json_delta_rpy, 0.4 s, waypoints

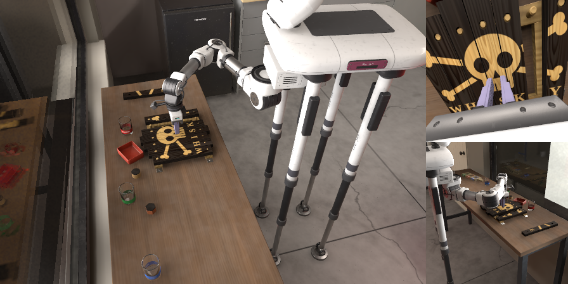R 616 -17 56, 0 0 -100, 16 -99 0, 16. Base. Camera 568 1154 1073, -7 -72 -69, -100 10 0

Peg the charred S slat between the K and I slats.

{"arm": {"position": {"x": 0.1, "y": -0.1, "z": -22.9}}, "base": {"forward": -0.1, "left": 0.0, "turn_left": 0.0}}
